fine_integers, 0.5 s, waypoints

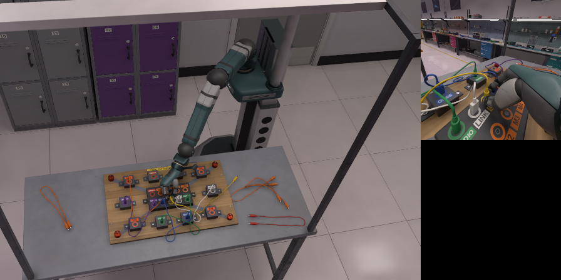R 561 621 57, -1 62 -79, 95 25 18, 0, tips 15 36 123, 18 57 125, 7 44 64. Base. Camera 830 1697 1846, -23 -60 -77, -96 25 10
56083,62089,5655,-15546,-21457,-7293,0,1505,3634,12343,1841,5710,12538,660,4447,6351,0,0,0

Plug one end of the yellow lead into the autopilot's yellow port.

56061,62203,5630,-15559,-21474,-7266,757,1518,3085,12437,1539,6241,12557,661,4305,7391,5,0,0
